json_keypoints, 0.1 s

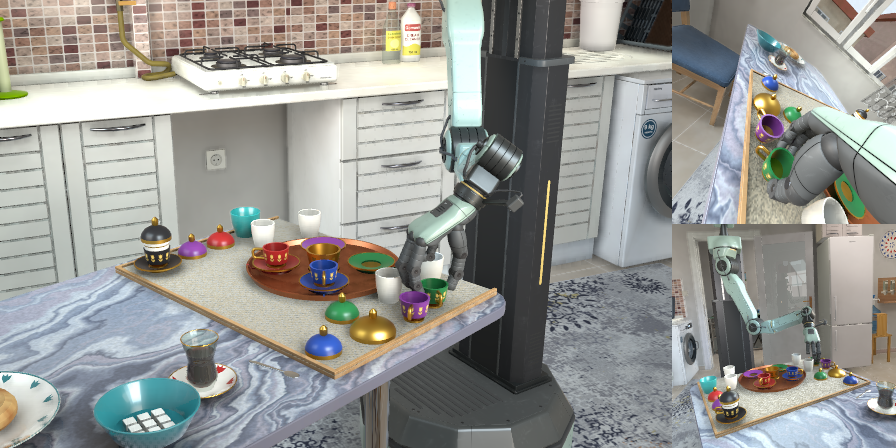R 462 406 52, 1 -1 -100, 96 -28 2, 47, tips 19 22 149, 31 89 150, 8 89 150, -13 48 79. Base. Camera 1379 1518 671, -50 -80 -33, -85 53 0
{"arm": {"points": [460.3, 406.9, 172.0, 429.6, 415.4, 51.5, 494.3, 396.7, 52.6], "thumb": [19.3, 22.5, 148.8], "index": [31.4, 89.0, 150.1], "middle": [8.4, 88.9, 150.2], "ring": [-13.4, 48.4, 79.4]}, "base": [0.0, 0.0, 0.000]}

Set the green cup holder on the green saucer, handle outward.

{"arm": {"points": [460.2, 406.8, 172.1, 436.5, 413.4, 51.7, 487.5, 398.7, 52.6], "thumb": [19.3, 22.3, 148.3], "index": [30.7, 88.6, 149.9], "middle": [8.3, 85.7, 150.1], "ring": [-13.4, 48.5, 79.4]}, "base": [0.1, 0.0, 0.000]}
